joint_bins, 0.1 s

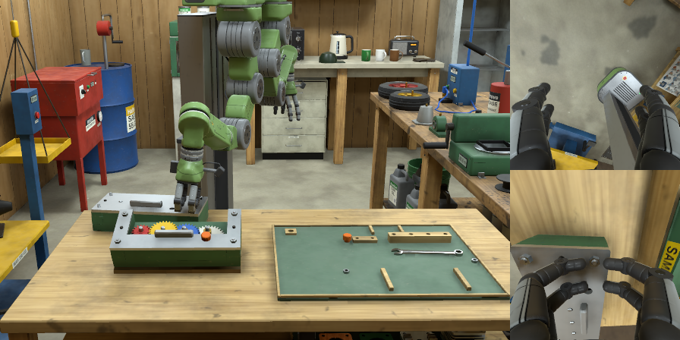R joints 91 -18 50 85 108 153 98, 46 -563 929, -12 -3 -99, 24 -97 0, 21, tips 19 -18 130, 18 19 130, -18 18 130, -18 -18 131. L joints 92 -51 80 88 71 -161 110, 69 467 978, 0 0 -100, 66 -76 0, 126, tips 18 74 147, 18 -74 147, -18 -74 147, -18 74 147. Torso joints 771. Base. Camera 633 -1850 1498, -28 91 -31, 96 29 0

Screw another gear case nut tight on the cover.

127 127 128 129 131 123 118 34 128 131 129 128 126 128 128 126 128 128 131 128 128 128 128 128 128 128 128 255 128 128 128 128 128 128 128 128 128 128 128 128 128 128 128 128
